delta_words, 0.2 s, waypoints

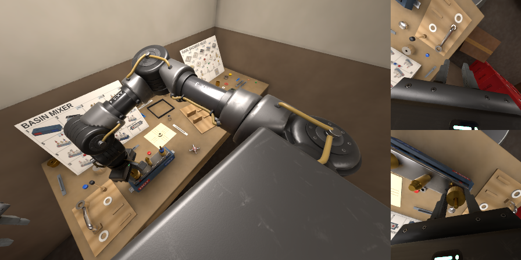R -259 547 189, 0 100 0, 0 0 -100, 40. L -456 413 -2, -1 100 0, -25 0 -97, 31. Base. Camera 645, 0 79 61, 100 0 0

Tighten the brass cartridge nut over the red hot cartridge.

R down 1 cw 1 open 10 L right 0 tipaway 0 B500500499
